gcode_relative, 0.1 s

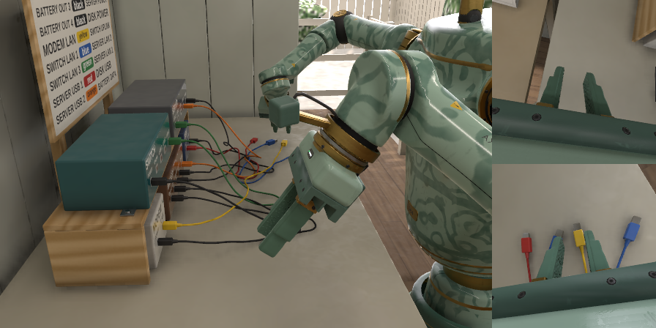R 397 -480 879, -15 -55 -82, -96 28 -1, 30. L 481 402 1042, 59 0 -81, 1 -100 0, 29. Base. Camera 506 859 1324, 0 -92 -39, -100 1 -2

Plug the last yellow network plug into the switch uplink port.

T1 G91 G1 X-1.6 Y-1.1 Z-9.5
